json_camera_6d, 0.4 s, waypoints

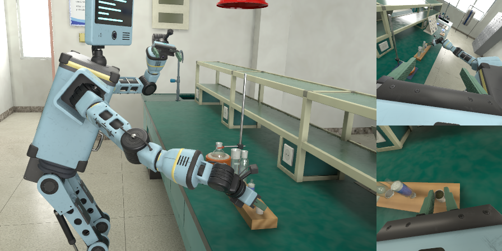R 242 268 1167, 68 52 52, 46 24 -85, 24. L -96 -336 1694, 29 58 -76, -91 -9 -41, 110. Base. Camera 592, 3 -97 -24
{"right": {"position": [0.242, 0.268, 1.167], "rotation": [0.571, -0.817, 0.073, 0.460, 0.245, -0.854], "gripper": 0.024}, "left": {"position": [-0.096, -0.336, 1.694], "rotation": [0.303, -0.809, -0.505, -0.909, -0.085, -0.408], "gripper": 0.110}, "base": [0.000, 0.000, 0.000]}

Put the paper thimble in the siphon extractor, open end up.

{"right": {"position": [0.243, 0.220, 1.157], "rotation": [0.571, -0.817, 0.073, 0.460, 0.245, -0.854], "gripper": 0.021}, "left": {"position": [-0.096, -0.336, 1.694], "rotation": [0.302, -0.809, -0.504, -0.909, -0.085, -0.408], "gripper": 0.110}, "base": [0.000, 0.000, 0.000]}
